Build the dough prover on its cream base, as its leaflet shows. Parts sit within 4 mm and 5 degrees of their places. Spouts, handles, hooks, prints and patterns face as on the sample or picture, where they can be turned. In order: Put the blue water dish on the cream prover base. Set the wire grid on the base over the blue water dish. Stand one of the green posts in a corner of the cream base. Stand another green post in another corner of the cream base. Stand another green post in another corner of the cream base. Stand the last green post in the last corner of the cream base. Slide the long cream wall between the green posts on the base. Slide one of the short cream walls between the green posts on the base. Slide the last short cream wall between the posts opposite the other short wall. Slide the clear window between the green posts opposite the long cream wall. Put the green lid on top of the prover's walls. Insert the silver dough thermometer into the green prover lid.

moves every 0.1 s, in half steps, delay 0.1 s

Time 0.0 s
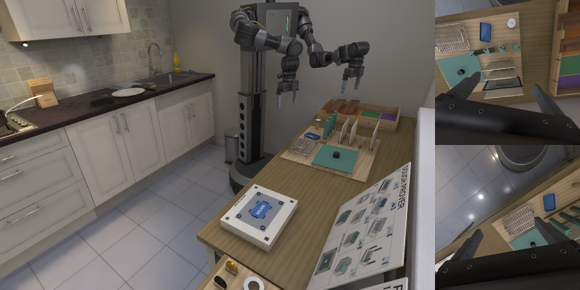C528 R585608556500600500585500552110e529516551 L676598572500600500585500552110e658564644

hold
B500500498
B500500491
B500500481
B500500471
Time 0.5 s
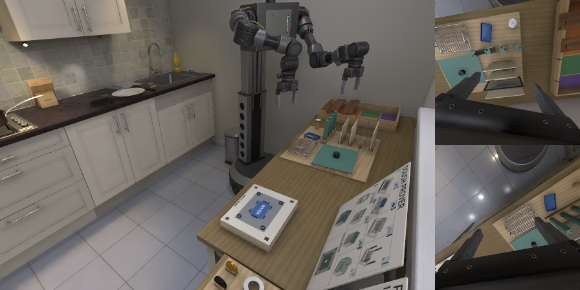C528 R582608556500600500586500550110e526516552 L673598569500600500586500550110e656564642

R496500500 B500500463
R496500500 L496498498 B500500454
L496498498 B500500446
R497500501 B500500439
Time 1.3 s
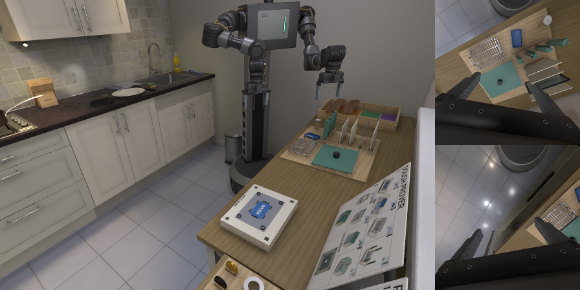C528 R536608561500600500598500520110e482516576 L627598544500600500598500520110e635564619

B500500416
B500500415
R499498502 L500498500 B500500413
B500500414
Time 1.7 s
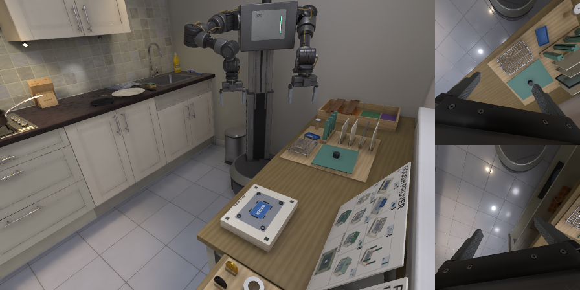C528 R505608575500600500600500495110e456516603 L589598536500600500600500495110e615564606

B500500416
B500500418
B500500422
B500500427
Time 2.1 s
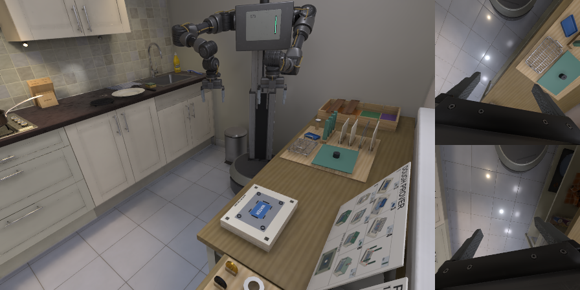C528 R478608596500600500596500472110e438516634 L551598538500600500596500472110e593564600

B500500433
R503500499 B500500438
L504500500 B500500445
B500500454
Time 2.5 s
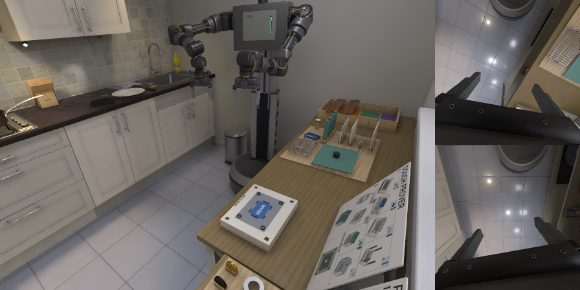C528 R462608615500600500589500455110e429516659 L523598545500600500589500455110e576564598

B500500462
B500500471
R503500497 B500500480
L503500499 B500500490
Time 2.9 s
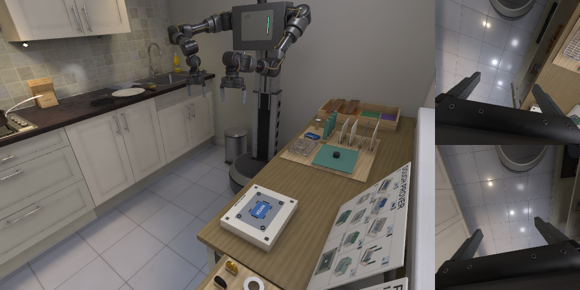C528 R456608625500600500585500447110e427516673 L510598550500600500585500447110e567564598

L503500497 B501500497
R502498496 B505500500
B511500501
R499500497 B517500501
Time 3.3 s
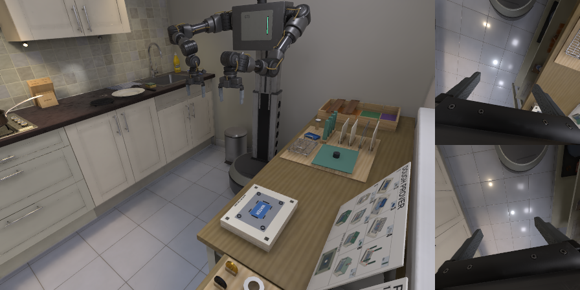C528 R455607624500600500585500447110e426516671 L509597549500600500584500446110e566564597

B523500501
B529500501
B534500500
L501502498 B538500500
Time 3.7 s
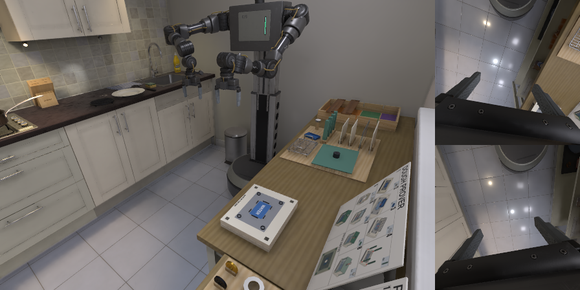C528 R448608614500600500585500447110e420516662 L503598539500600500585500447110e560564587

B543500500
B549500501
B552500501
B556500500
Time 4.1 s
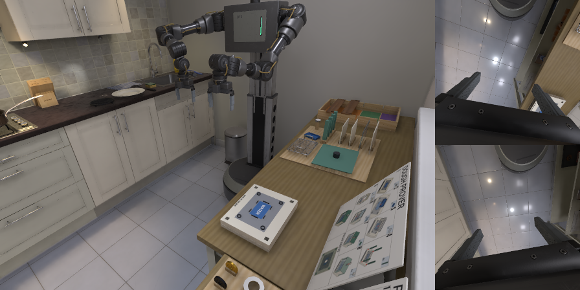C528 R438608598500600500585500447110e410516645 L493598523500600500585500447110e550564571

B560500500
B564500500
B566500501
B569500501
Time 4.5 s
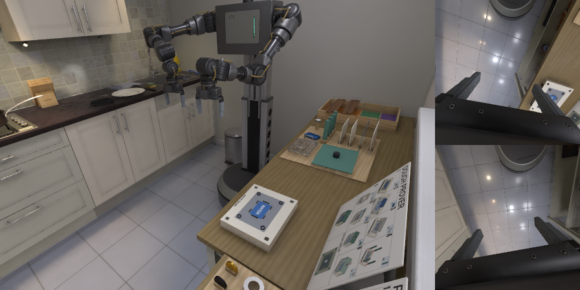C528 R425608576500600500585500447110e396516623 L479598501500600500585500447110e536564549

B571500501
B572500500
B574500500
B575500500
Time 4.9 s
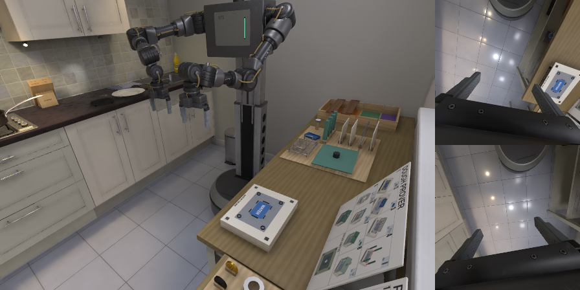C528 R409608550500600500585500447110e380516598 L463598475500600500585500447110e520564524

B574500501
B574500501
B573500501
B572500500
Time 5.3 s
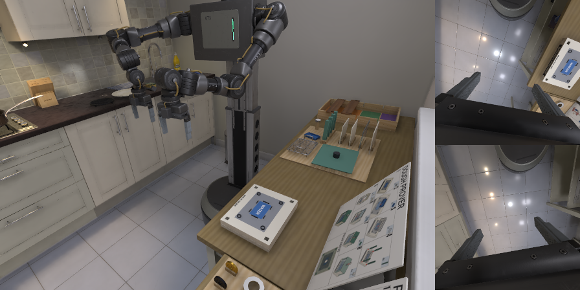C528 R392608524500600500585500447110e364516571 L447598449500600500585500447110e504564497

B569500500
B568500500
B566500501
B563500501
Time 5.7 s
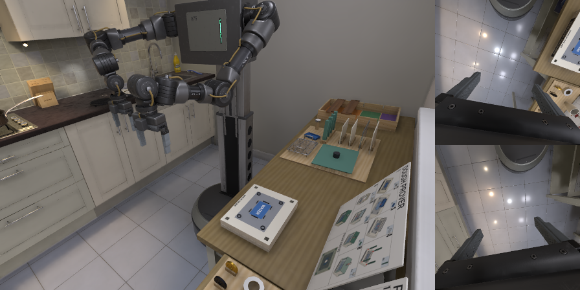C528 R377608499500600500585500447110e349516547 L432598425500600500585500447110e489564473

B560500500
B556500500
B552500500
B547500501
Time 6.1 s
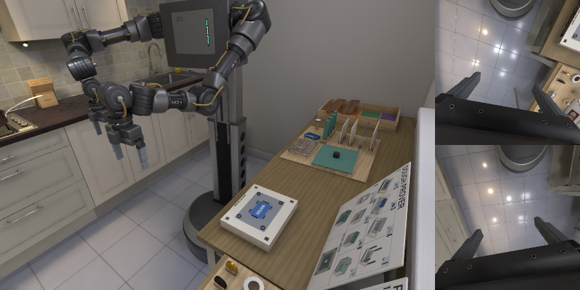C528 R365608479500600500585500447110e336516527 L420598404500600500585500447110e477564453

B543500500
B538500500
B533500500
B528500500
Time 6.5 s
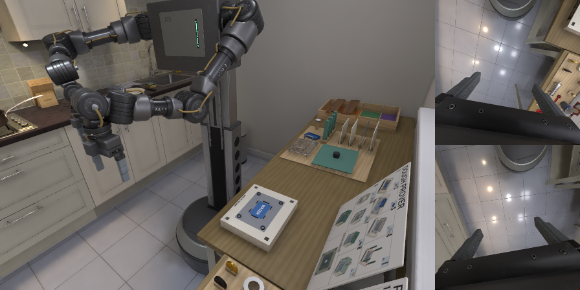C528 R356608465500600500585500447110e328516513 L411598390500600500585500447110e468564439

B522500500
B517500500
B511500500
hold
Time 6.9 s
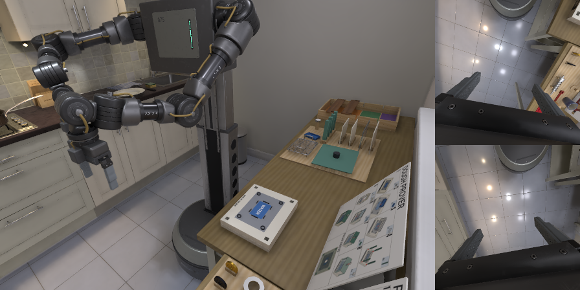C528 R352608459500600500585500447110e324516506 L407598384500600500585500447110e464564433

B501500504
B500500513
B500500525
R502500496 B500500536
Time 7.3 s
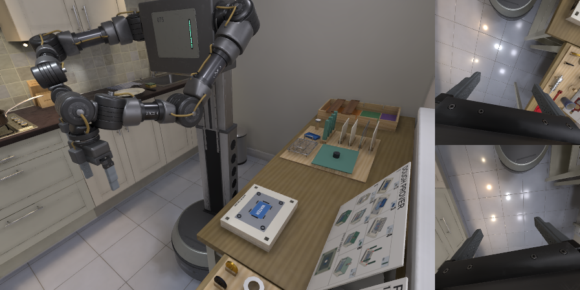C528 R355608455500600500587500450110e324516501 L412597383500600500587500450110e467564433

R503500493 L504502495 B500500546
R504500495 B500500555
B500500563
L504498502 B500500570
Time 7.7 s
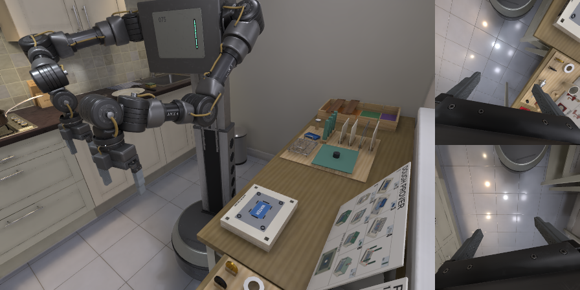C528 R367608437500600500593500464110e330516479 L435598374500600500593500464110e482564433

R502498501 B500500576
B500500580
L503500499 B500500583
R503500499 B500500583
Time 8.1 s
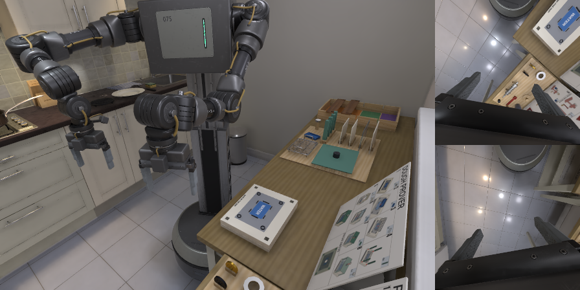C528 R391608416500600500599500486110e345516448 L471598370500600500599500486110e503565438

B500500583
B500500581
B500500576
B500500572
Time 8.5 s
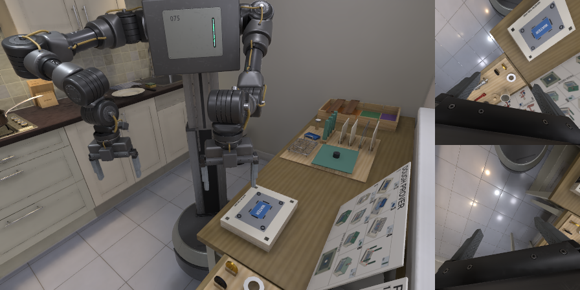C528 R419608400500600500600500509110e367516421 L508598374500600500600500509110e524565447

B500500564
B500500557
R497500501 L497500501 B500500547
B500500538
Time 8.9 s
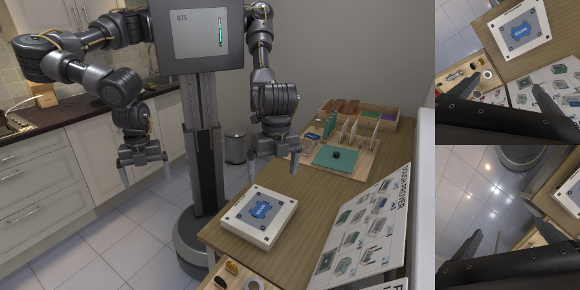C528 R442608393500600500597500526110e387516405 L533598383500600500597500526110e536565457

L496500500 B500500527
R496500500 B500500516
R496500500 L494498498
L496498498
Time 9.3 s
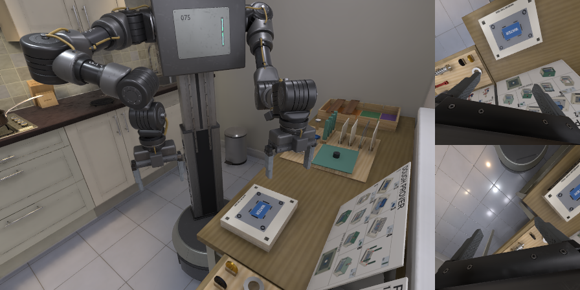C528 R448608392500600500595500531110e393516401 L541598386500600500595500531110e540564461

hold
hold
hold
hold
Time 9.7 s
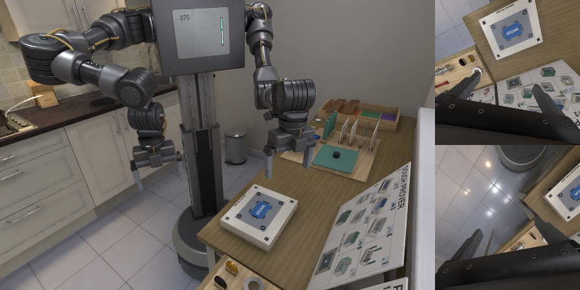C528 R448608392500600500595500531110e393516401 L540598386500600500595500531110e540564461

L502500501
L507502503500496496500
L517504505499492491500
L529508508497486486500
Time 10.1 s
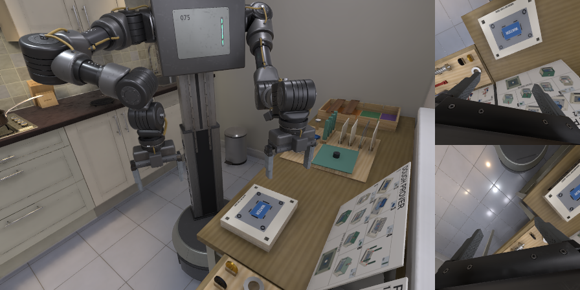C528 R448608392500600500595500531110e393516401 L542598386503600500594498533110e541565461

L541512511495482481500
L550514515495476476500
L559518521493472471500
L563522525490470467500e550522530
